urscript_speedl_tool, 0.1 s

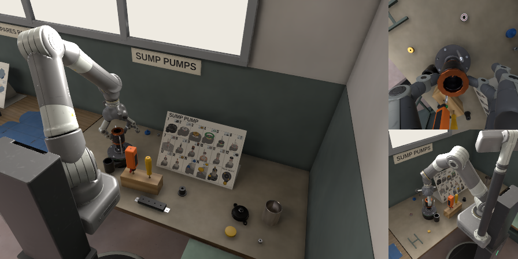R -351 847 1099, 1 100 1, 77 -1 64, 55, tips 0 -41 167, 30 95 176, 0 37 167, -30 94 176. Base. Camera 1029, 3 59 81, 100 -4 0

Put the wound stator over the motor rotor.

speedl(in_tool([0.001, 0.002, 0.025, 0.00, 0.00, 0.00]), a=5)
rq_move(188)
set_thumb([0.000, 0.000, 0.000])
set_index([0.000, 0.000, 0.000])
set_middle([0.000, 0.000, 0.000])
set_ring([0.000, 0.000, 0.000])
set_base([0.000, 0.000, 0.00])
